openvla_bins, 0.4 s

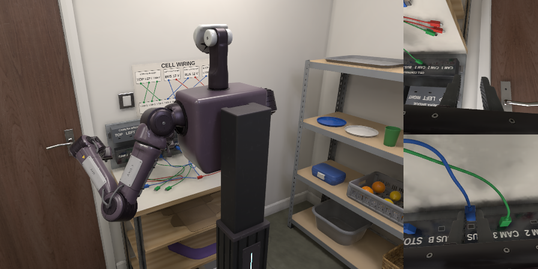R -238 115 1659, -28 55 79, -88 19 -44, 15. L -466 119 1327, -20 34 92, -96 12 -25, 31. Base. Camera 792, -2 -93 -36

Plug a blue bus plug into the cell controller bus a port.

119 121 147 126 130 123 1 128 128 128 128 128 128 71 128 128 128
